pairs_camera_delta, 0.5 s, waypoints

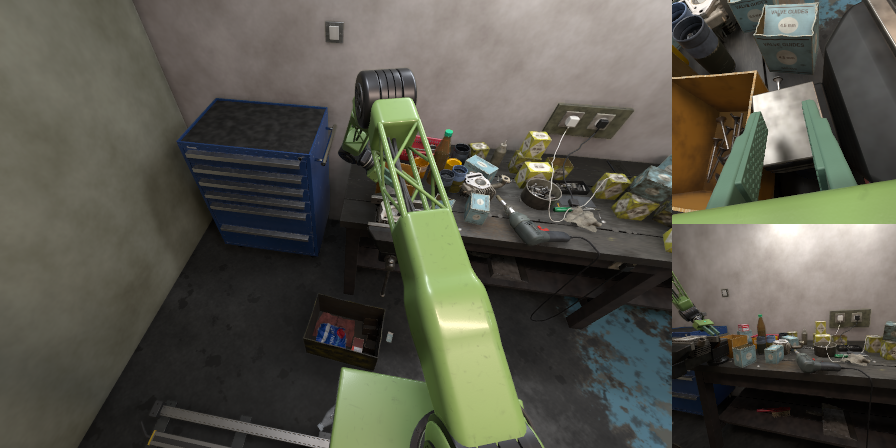R 251 -172 1226, 78 50 38, -16 75 -65, 34. Base. Camera 995, 0 -65 -76

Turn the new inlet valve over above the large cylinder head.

position x=+0 y=-7 z=-8 rotation rx=+0.5 ry=-0.3 rz=+0.2 grip=-5 | base forward=+0 left=+0 turn_left=+0.0
